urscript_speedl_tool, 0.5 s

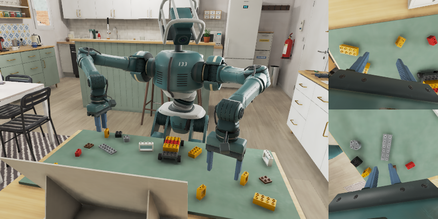R -276 439 893, 0 100 0, -37 0 -93, 29. L 193 439 587, 2 100 1, -85 1 53, 77. Base. Camera 546, 0 36 93, 100 -1 0

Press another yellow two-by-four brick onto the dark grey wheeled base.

speedl(in_tool([0.000, 0.000, 0.000, 0.00, 0.00, 0.00]), a=5) # right
rq_move(188) # right
speedl(in_tool([-0.021, -0.073, -0.027, 0.00, 0.00, 0.00]), a=5) # left
rq_move(76) # left
set_base([0.000, 0.000, 0.000])
